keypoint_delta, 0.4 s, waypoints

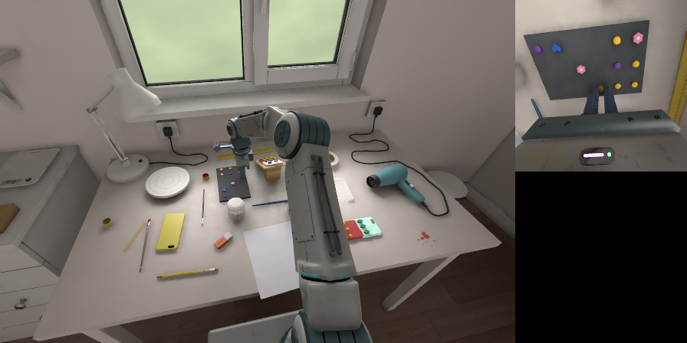R -62 644 687, 0 100 0, -19 0 98, 10. Base. Head -11 42. Camera 1421, 0 67 74, 100 0 0

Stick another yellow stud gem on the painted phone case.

R577399448499501505501501495 B500500500
